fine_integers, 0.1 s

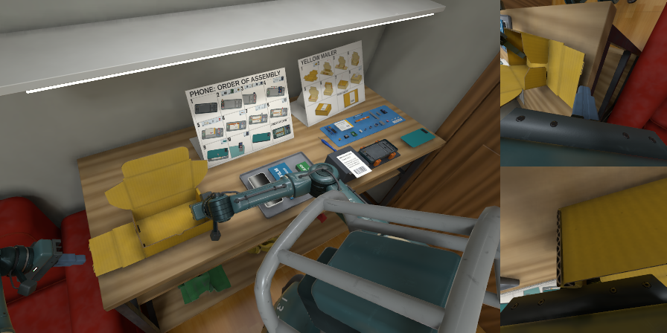R 547 53 23, 63 7 -77, -1 100 8, 9. L 520 425 42, 2 -65 -76, -1 76 -65, 0. Base. Camera 64 186 792, 55 -36 -75, -48 -87 6
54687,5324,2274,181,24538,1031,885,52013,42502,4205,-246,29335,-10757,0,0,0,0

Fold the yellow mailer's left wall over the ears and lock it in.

54885,5208,2255,416,24335,1713,0,51513,42418,2904,-415,29302,-10777,0,1,-1,-1
